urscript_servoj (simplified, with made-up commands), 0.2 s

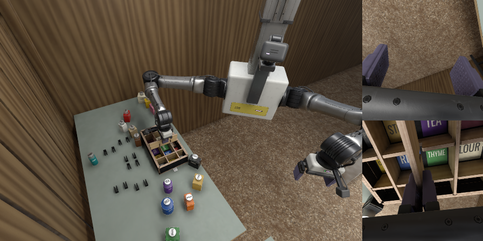R joints 102 93 -108 129 83 -85 -95, 339 -448 117, 3 -3 -100, -75 -66 0, 5. L joints 114 36 -97 89 110 -98 53, 552 192 334, 0 0 -100, 0 -100 0, 94. Torso joints 246. Camera 1001 -194 961, -70 -16 -70, -23 97 0
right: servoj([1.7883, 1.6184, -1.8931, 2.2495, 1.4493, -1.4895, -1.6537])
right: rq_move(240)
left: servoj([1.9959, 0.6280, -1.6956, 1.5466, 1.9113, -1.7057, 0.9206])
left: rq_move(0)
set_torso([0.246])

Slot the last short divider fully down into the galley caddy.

right: servoj([1.7832, 1.6239, -1.8947, 2.2586, 1.4449, -1.4840, -1.6702])
right: rq_move(254)
left: servoj([1.9960, 0.6271, -1.6957, 1.5454, 1.9109, -1.7057, 0.9201])
